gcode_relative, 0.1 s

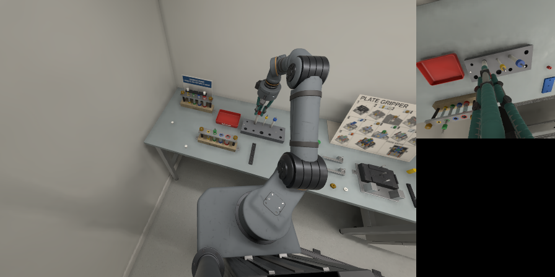R 615 -164 136, 1 0 -100, 18 -98 0, 24. Camera 9 166 825, 54 -2 -84, -5 -100 0

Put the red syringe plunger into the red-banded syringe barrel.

G91 G1 X-5.5 Y9.2 Z6.3 A0.0 B0.0 C0.0 S15.7
